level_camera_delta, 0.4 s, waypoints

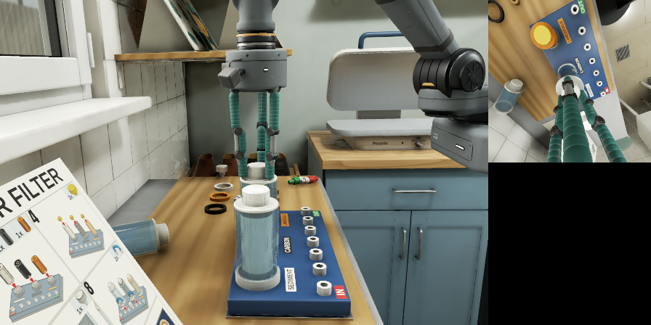R 20 178 677, 0 100 0, 97 0 24, 38. Base. Camera 1207, -1 24 97, 100 3 0

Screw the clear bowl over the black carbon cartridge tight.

R500500501500598499489 B500500500
